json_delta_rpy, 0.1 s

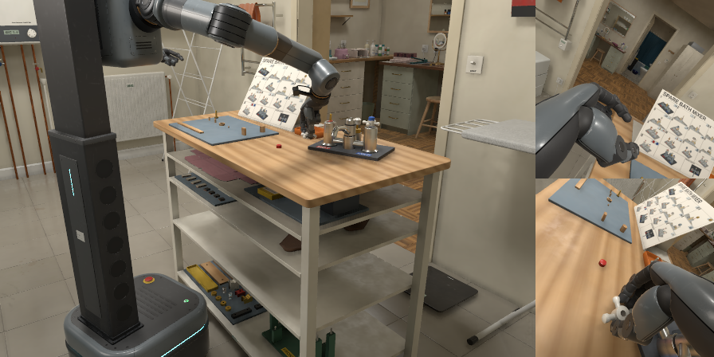R 401 -503 931, -2 -1 -100, 65 76 -2, 27, tips 17 23 123, 25 67 124, 6 66 124, -13 41 59. L 587 358 1109, 19 -91 -38, -98 -21 0, 19, tips 17 -22 124, 26 -71 125, 6 -44 75, -13 -40 67. Base. Camera -808 -1314 1288, 73 60 -34, 63 -78 -1

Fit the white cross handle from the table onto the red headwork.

{"right": {"position": {"x": 4.6, "y": 0.2, "z": 13.7}, "grip": 0.13}}
